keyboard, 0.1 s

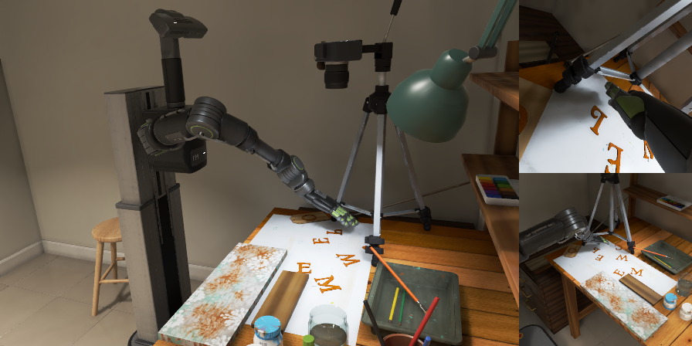R 183 520 1123, -1 100 0, 97 1 -22, 16, tips 56 93 70, 26 109 106, 5 141 91, -18 131 89, -41 112 78. Camera 1310, -1 29 96, 100 5 0

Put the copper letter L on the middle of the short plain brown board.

> x1 thumb 1 -1 1
